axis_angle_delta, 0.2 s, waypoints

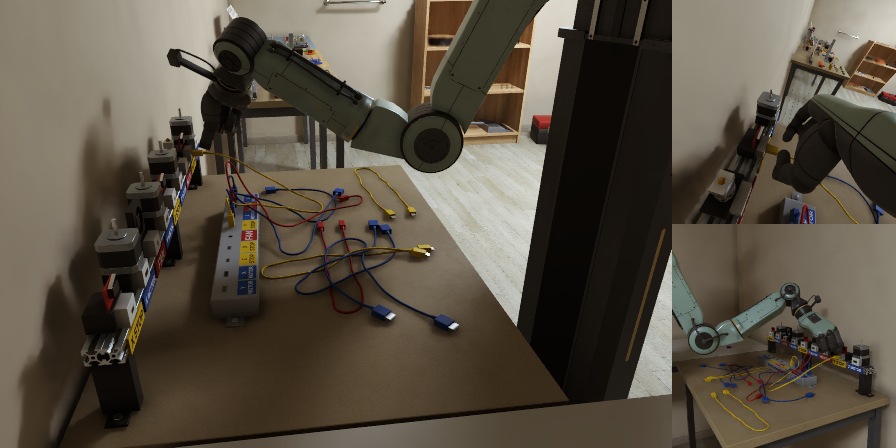R 550 -372 123, 34 -15 -93, -32 -95 4, 8, tips 21 37 128, 24 74 131, 8 54 76, -14 52 68. Base. Camera 678 674 434, -32 -84 -43, -93 36 -1

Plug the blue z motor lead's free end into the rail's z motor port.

position: -0.8 0.4 3.1; rotation: 0.30 0.95 -0.03 0.1; gripper: 0.7; thumb: 0.1 0.1 0.0; index: -0.1 0.1 -0.1; middle: 0.0 -0.2 0.9; ring: 0.1 -0.3 0.8
base: 0.0 0.0 0.0
